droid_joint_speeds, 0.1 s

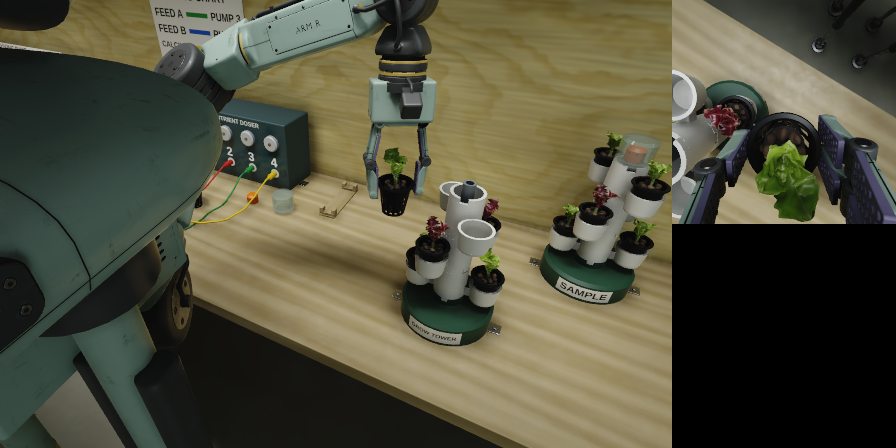R joints -22 116 61 103 -132 -106 -116, 508 -255 302, -14 -5 -99, -35 94 1, 55. Torso joints 599. Base. Camera -35 -355 606, 77 28 -57, 33 -94 -1

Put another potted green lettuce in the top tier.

[0.75, 0.06, 0.28, -0.63, 0.20, -0.08, -0.07, 0.56, -0.006, 0.000, 0.000, 0.00]
